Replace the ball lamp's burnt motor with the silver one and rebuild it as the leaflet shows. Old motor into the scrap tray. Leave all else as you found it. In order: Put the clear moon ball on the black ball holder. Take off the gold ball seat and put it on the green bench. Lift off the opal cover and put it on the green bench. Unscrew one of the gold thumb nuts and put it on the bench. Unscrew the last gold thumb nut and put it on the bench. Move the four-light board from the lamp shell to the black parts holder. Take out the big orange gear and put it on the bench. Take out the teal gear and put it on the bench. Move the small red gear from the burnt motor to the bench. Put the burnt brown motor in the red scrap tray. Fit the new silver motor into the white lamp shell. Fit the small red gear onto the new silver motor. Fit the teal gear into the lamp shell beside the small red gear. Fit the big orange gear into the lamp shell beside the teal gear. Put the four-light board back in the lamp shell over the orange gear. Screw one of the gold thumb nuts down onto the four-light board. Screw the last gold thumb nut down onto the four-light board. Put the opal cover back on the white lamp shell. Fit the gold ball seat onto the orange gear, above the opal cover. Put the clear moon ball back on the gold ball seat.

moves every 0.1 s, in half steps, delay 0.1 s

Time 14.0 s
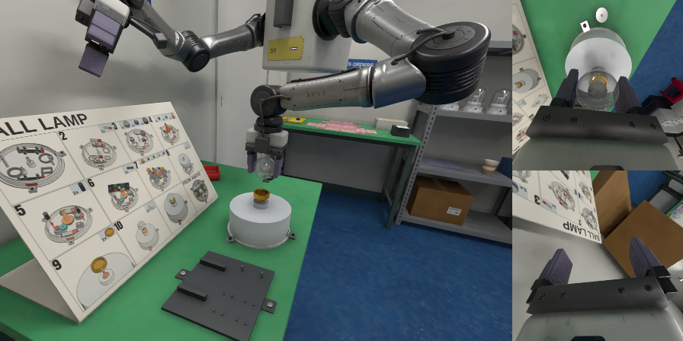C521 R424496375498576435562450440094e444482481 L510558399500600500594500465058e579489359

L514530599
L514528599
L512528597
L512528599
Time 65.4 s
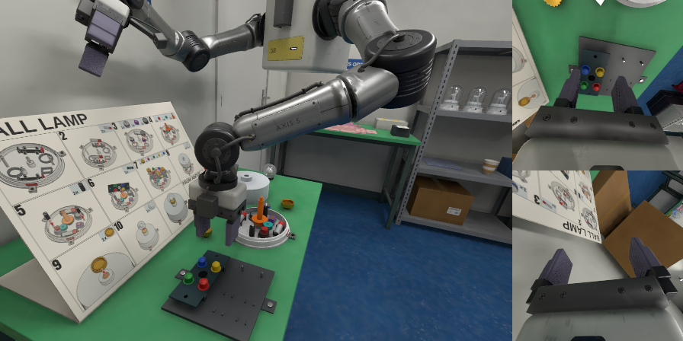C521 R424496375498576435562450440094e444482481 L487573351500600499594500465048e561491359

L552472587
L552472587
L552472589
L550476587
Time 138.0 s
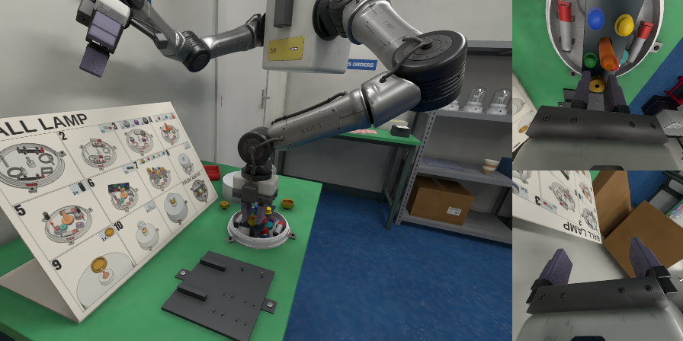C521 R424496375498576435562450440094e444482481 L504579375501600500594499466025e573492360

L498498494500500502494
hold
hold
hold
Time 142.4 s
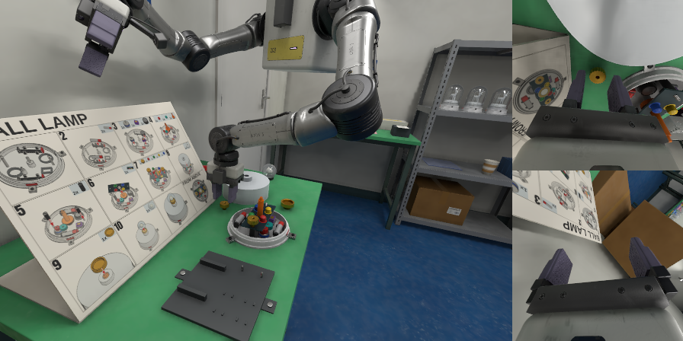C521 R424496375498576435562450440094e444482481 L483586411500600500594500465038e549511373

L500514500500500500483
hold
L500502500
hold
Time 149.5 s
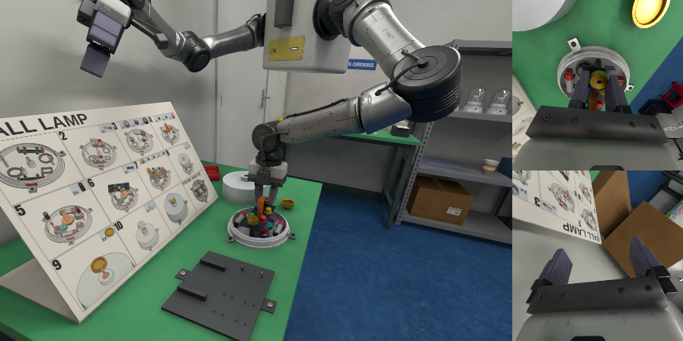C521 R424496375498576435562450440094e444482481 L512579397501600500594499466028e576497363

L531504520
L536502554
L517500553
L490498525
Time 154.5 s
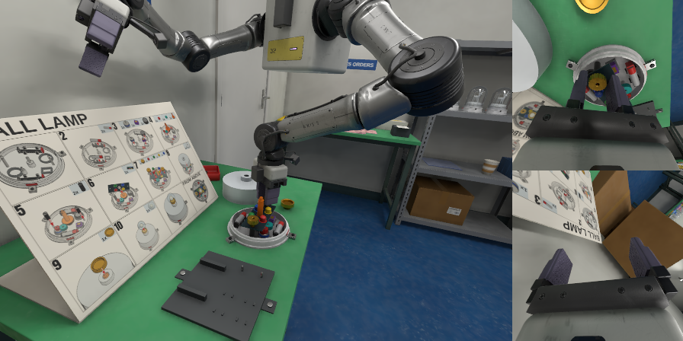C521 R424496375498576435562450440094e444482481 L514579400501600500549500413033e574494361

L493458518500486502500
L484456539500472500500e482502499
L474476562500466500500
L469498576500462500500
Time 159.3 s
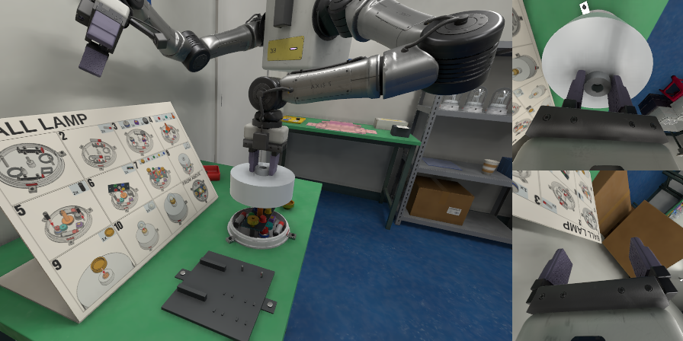C521 R424496375498576435562450440094e444482481 L509555388500600500594500466039e581485358

L500564502
L500546502
L500524500
L500508500
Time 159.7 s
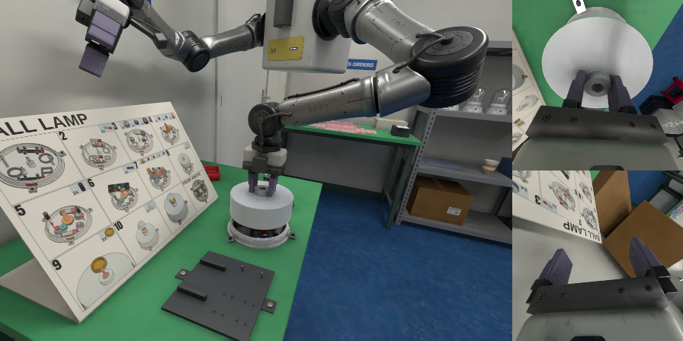C521 R424496375498576435562450440094e444482481 L509567387500600500594500466039e580490360

hold
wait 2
L498504500
L498508500502500502500
L500510500
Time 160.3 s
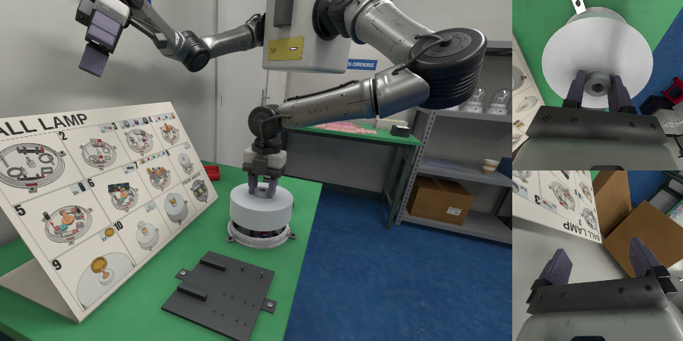C521 R424496375498576435562450440094e444482481 L509568387500600500594500466039e580491360

L502510498500500500500
L500510500
L498510502
L500510500
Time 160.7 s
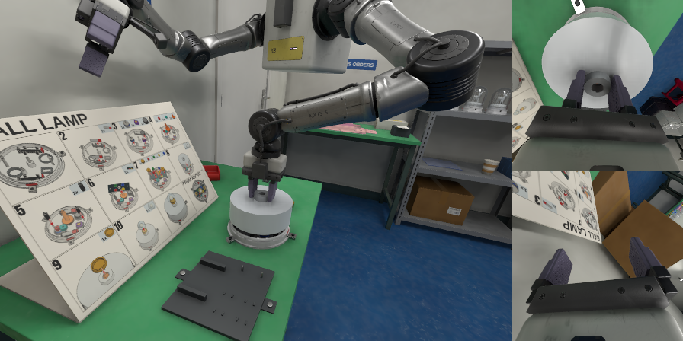C521 R424496375498576435562450440094e444482481 L509570387500600500594500466039e579492361

L502510498
L500510500
L500510500
L500510500
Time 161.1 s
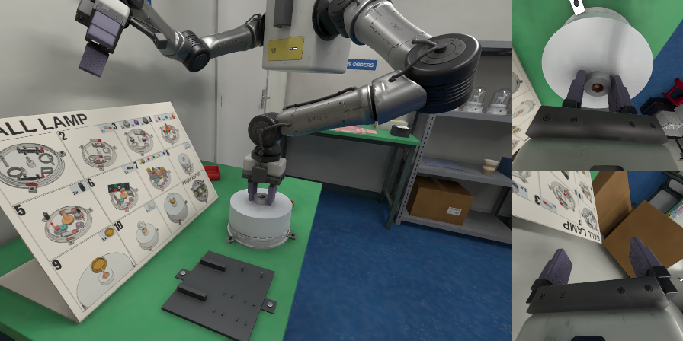C521 R424496375498576435562450440094e444482481 L509573387500600500594500466039e579493361

L500510500
L500510500
L500508500
L500504500
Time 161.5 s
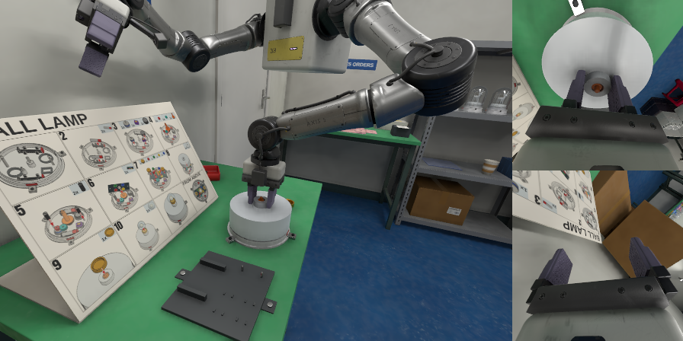C521 R424496375498576435562450440094e444482481 L509575387500600500594500466039e579494362

hold
hold
L504510502
L506518504
L510524505e498504500
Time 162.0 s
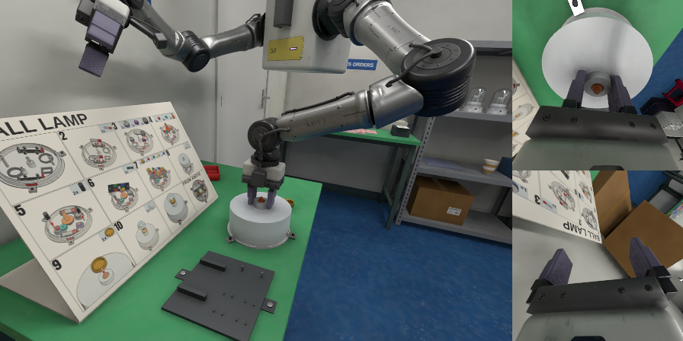C521 R424496375498576435562450440094e444482481 L509576387500600500594500466039e579495362

L514530505
L514532507
L514532505
L510520503
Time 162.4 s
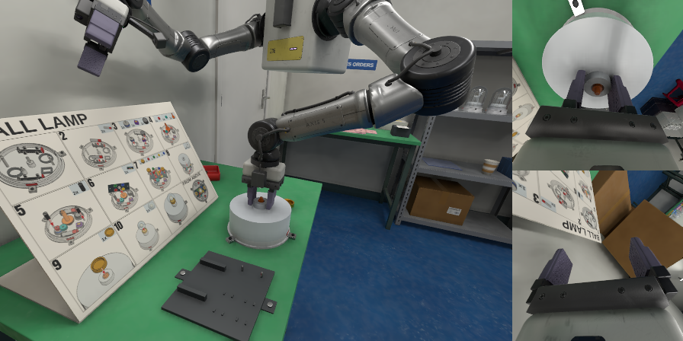C521 R423496374498576435562450440094e444482481 L509576387499600500594501466039e578494362

L504508500502500498513
L502504500
L500500500
hold
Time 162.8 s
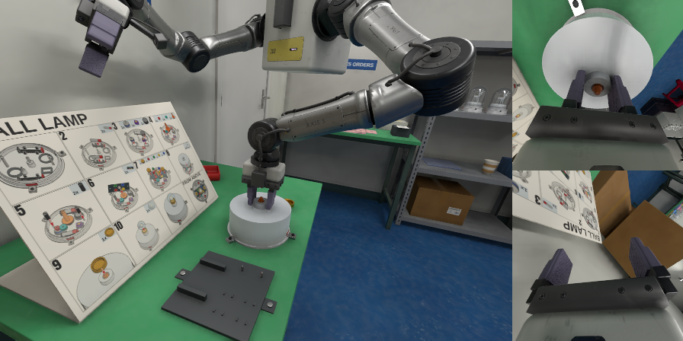C521 R424496375498576435562450440094e444482481 L509576387499600500594501466039e578494361

L500498500500500500500
hold
hold
hold
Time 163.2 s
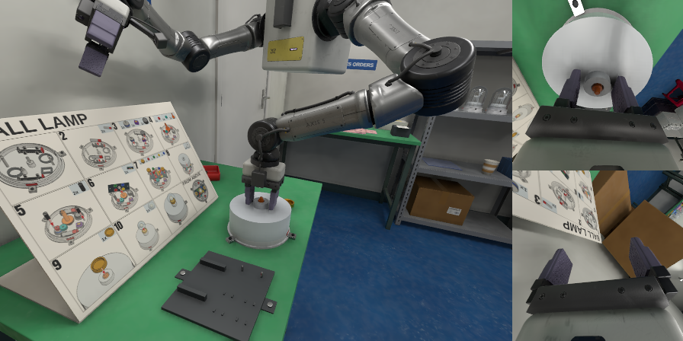C521 R424496375498576435562450440094e444482481 L509576387500600500594500466052e578494361

hold
L500482500
L502462504500500500504
L517452519
L533456542
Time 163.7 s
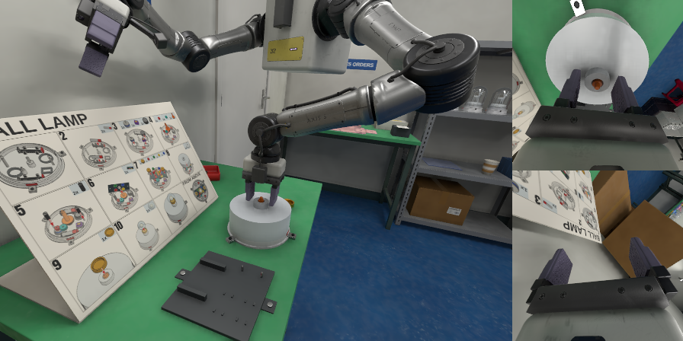C521 R424496375498576435562450440094e444482481 L509572388500600500594500466052e579492361

L544486557
L548516563
L548532567500502500500
L548532567
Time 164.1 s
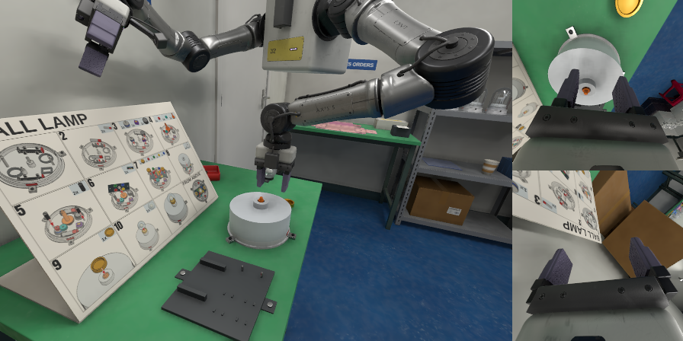C521 R424496375498576435562450440094e444482481 L518568398500600500594500466056e584491361

L550532565
L548534561e509524517
L539544552
L527550538
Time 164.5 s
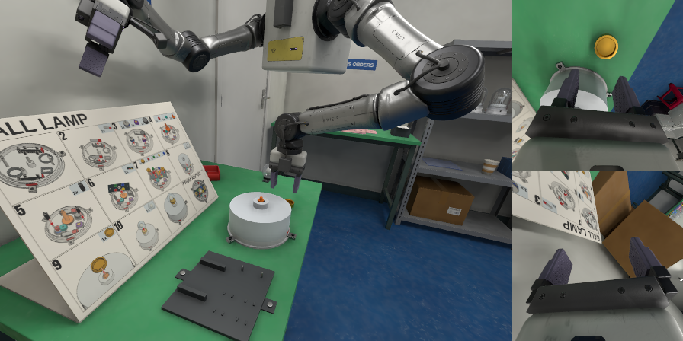C521 R424496375498576435562450440094e444482481 L528575412500600500594500465056e587497365

L515544521
L507534508
L500520498
L500510498
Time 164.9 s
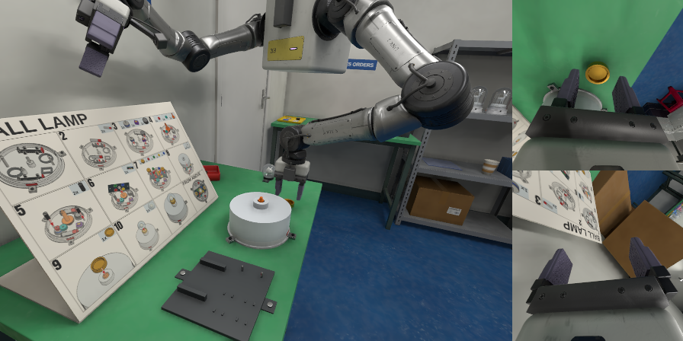C521 R424496375498576435562450440094e444482481 L532584418500600500594500465056e587502369

L500504500
L500502500
hold
hold
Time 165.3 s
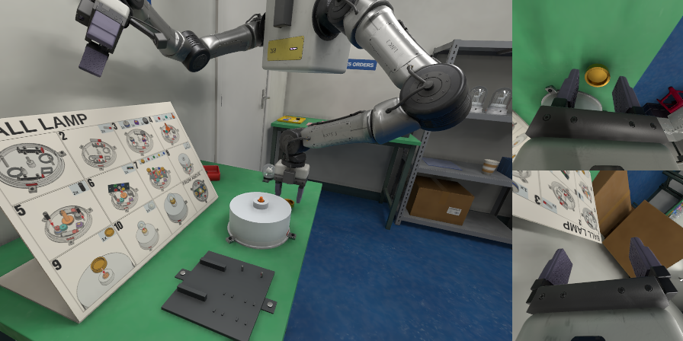C521 R424496375498576435562450440094e444482481 L532586418500600500594500465056e587503369

L500512500
L500524500
L500528500
L500526500
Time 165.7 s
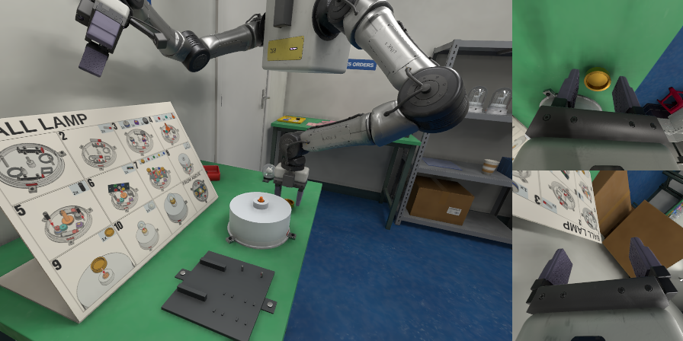C521 R424496375498576435562450440094e444482481 L532589418500600500594500465056e587504370

L498518500
L498510500500500500460
L500504498500500500460
L502502498500500500460
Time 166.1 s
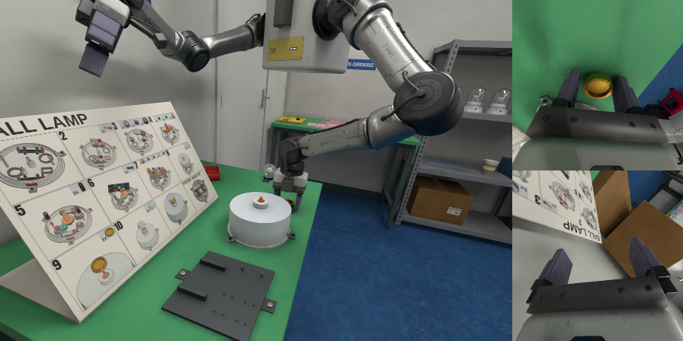C521 R424496375498576435562450440094e444482481 L532592418500600500594500465056e586506371

hold
L500500500500500500460
L500500500500500500460
L500500500500500500490
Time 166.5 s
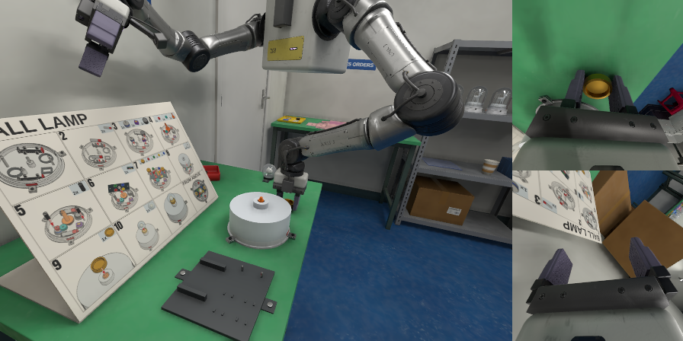C521 R424496375498576435562450440094e444482481 L532593417500600500594500465041e586506371

L500500500500500500490
L500500500500500500490
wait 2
L500488500
L500476500
L500462500
L498452498
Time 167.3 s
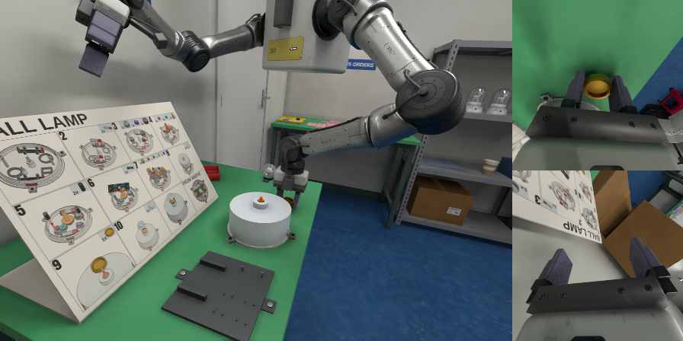C521 R424496375498576435562450440094e444482481 L532590417500600500594500465041e587505370

L489440485e498466476
L476434469
L463440450
L452450439
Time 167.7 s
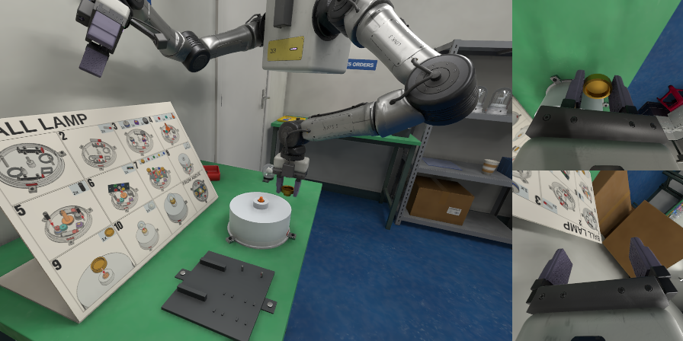C521 R424496375498576435562450440094e444482481 L529578414500600500594500465041e587498366

L448454433
L447454431
L447454431
L450460433
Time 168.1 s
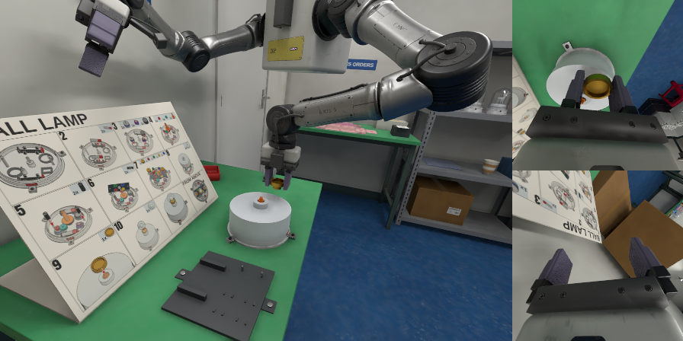C521 R424496375498576435562450440094e444482481 L519567400500600500594500465041e584491361

L456486443
L465516456
L480528475
L494524492
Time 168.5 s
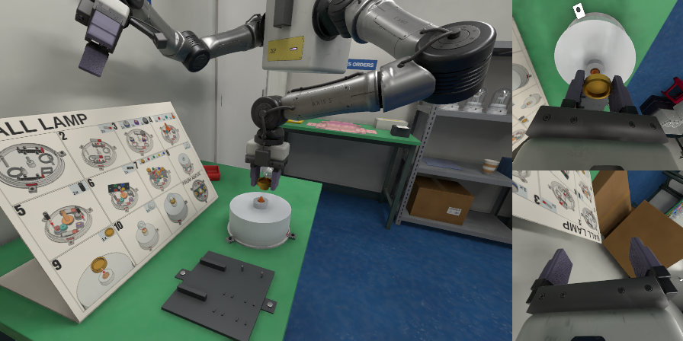C521 R424496375498576435562450440094e444482481 L510564388500600501594500465041e581489360

L502516500
L500510500
L500504500
hold
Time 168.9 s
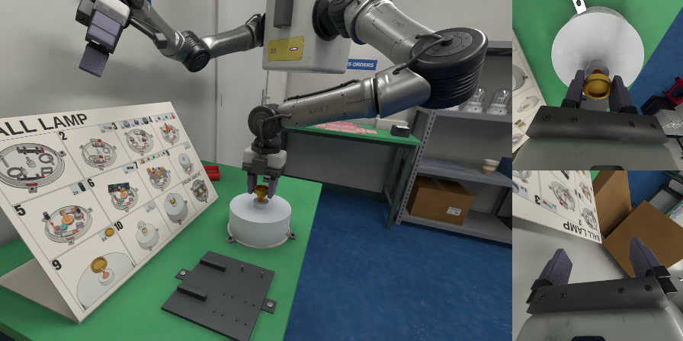C521 R424496375498576435562450440094e444482481 L509568387500600500594500465041e580491360

hold
L500500500
hold
L500504500
L500508500
L500510500
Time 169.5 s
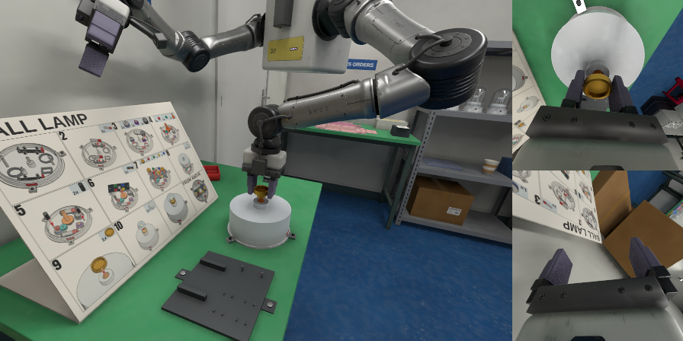C521 R424496375498576435562450440094e444482481 L509568387500600500594500465041e580491360

L500508500
L500508500
L500508500
hold
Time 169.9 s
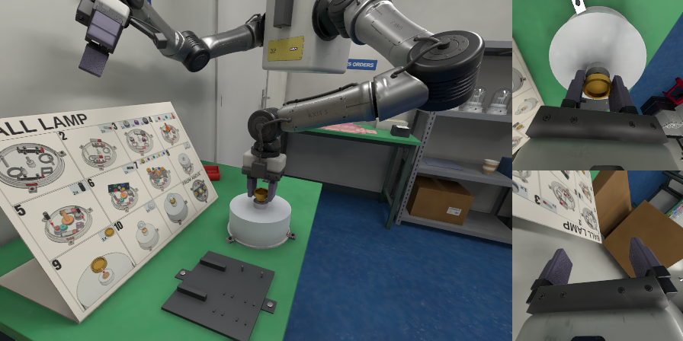C521 R424496375498576435562450440094e444482481 L509570387500600500594500465041e579492361

L500500500
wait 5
L504508502
L506518504
L510528505
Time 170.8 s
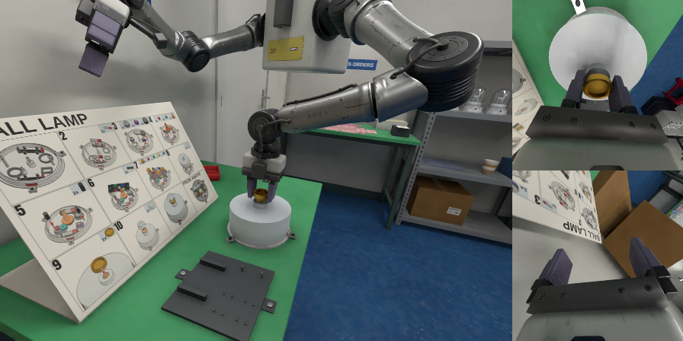C521 R424496375498576435562450440094e444482481 L509570387499600500594501465041e579492361

L512536505500500498500
L514538507
L512534505
L508522503
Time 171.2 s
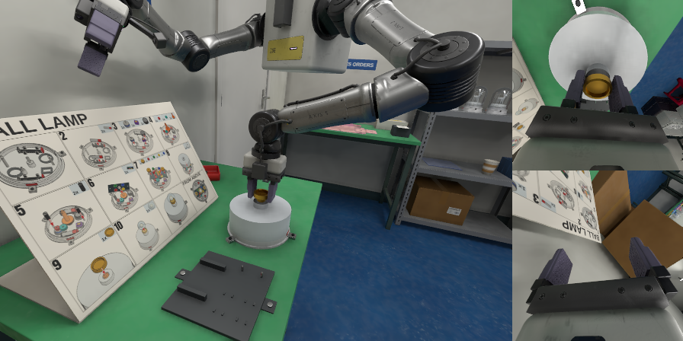C521 R423496374498576435563450440094e444482481 L509571387499600500594501465041e580492361

L502510500500500496511
L500504500
L500502498
L500500498
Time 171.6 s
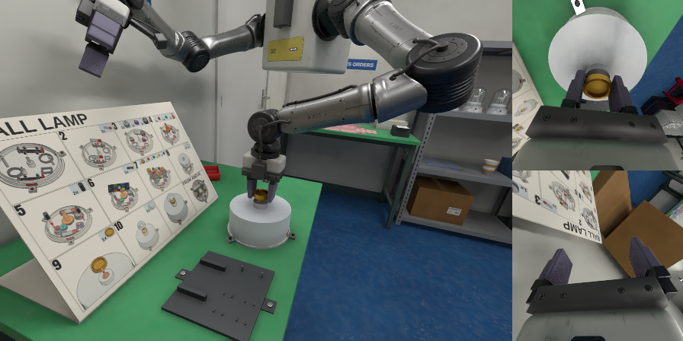C521 R424496375498576435562450440094e444482481 L509571387500600500594500465041e579493361

hold
hold
hold
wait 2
L500492500
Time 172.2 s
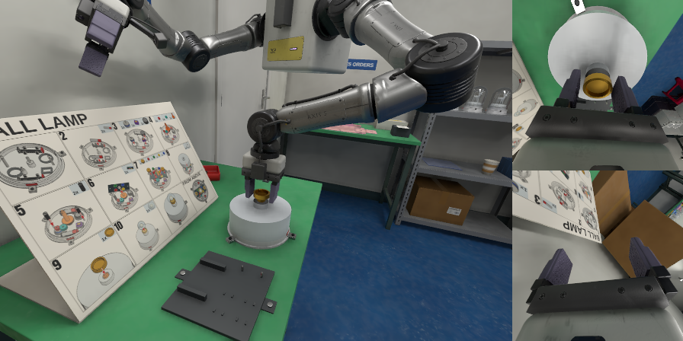C521 R424496375498576435562450440094e444482481 L509571387500600500594500465052e579492361

L500484500
L500474500
L500466506500500500523
L502458526
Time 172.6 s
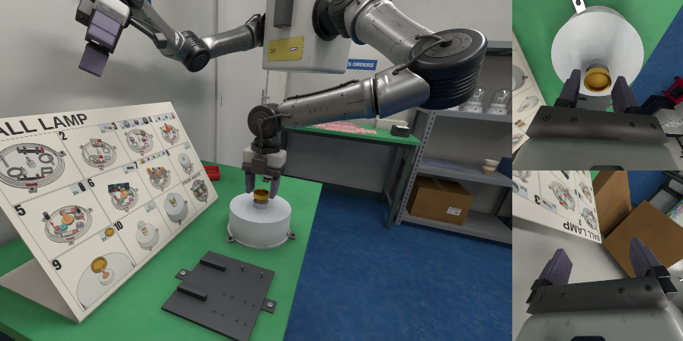C521 R424496375498576435562450440094e444482481 L509566387500600500594500465052e580491360

L505456548
L509478574
L512506591
L513520601
